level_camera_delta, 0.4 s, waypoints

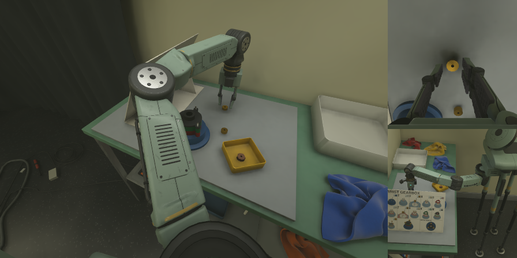R 145 401 575, 0 100 0, 96 0 -27, 38. Base. Head 18 45. Camera 458, 0 71 71, 100 0 0

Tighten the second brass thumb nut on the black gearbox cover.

R500521500500500500500 B500500500 E500500
